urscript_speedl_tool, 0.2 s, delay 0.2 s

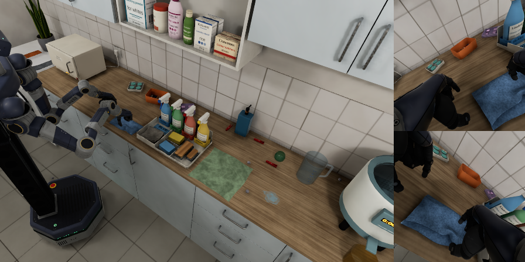R -404 1142 1224, -2 100 -3, 58 3 81, 33, tips 15 13 124, 15 79 125, 6 44 74, -10 40 66, -22 39 60. L -519 1115 1343, 18 98 -11, -58 1 -82, 37, tips 15 -11 124, 15 -82 125, 7 -44 74, -10 -41 66, -21 -39 60. Base. Camera 1197, 5 70 72, 100 -7 0

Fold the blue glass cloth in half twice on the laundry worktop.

speedl(in_tool([0.003, 0.002, 0.045, -0.02, -0.01, 0.00]), a=5) # right
rq_move(190) # right
set_thumb([0.000, 0.010, 0.000]) # right
set_index([0.000, -0.013, 0.000]) # right
set_middle([0.000, 0.000, 0.000]) # right
set_ring([0.000, 0.000, 0.000]) # right
set_little([0.000, 0.000, 0.000]) # right
speedl(in_tool([0.000, 0.000, 0.000, 0.00, 0.00, 0.00]), a=5) # left
rq_move(157) # left
set_thumb([0.000, 0.000, 0.000]) # left
set_index([0.000, 0.000, 0.000]) # left
set_middle([0.000, 0.000, 0.000]) # left
set_ring([0.000, 0.000, 0.000]) # left
set_little([0.000, 0.000, 0.000]) # left
set_base([0.000, 0.000, 0.00])
